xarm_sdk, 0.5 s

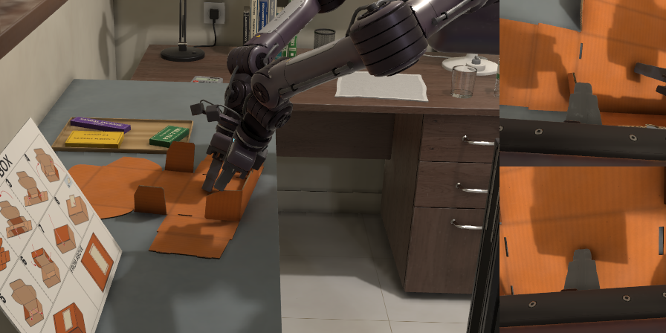R 564 34 17, 34 21 -92, -7 -97 -25, 0. L 518 178 88, 45 -23 -86, -7 -97 22, 0. Base. Camera 349 1621 739, 7 -92 -39, -100 -9 2
right.set_servo_cartesian([563.9, 34.1, 17.1, -164.7, -18.1, -9.1])
right.set_gripper_position(0)
left.set_servo_cartesian([518.4, 178.1, 88.4, 165.7, -27.1, 2.3])
left.set_gripper_position(0)
base.move(0.0, 0.0, 0.0)

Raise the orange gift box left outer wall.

right.set_servo_cartesian([561.0, 32.6, -1.5, -165.4, -17.3, -8.7])
left.set_servo_cartesian([535.2, 207.5, 113.2, 169.6, -26.6, 0.5])
left.set_gripper_position(301)
base.move(0.1, 0.0, 0.0)
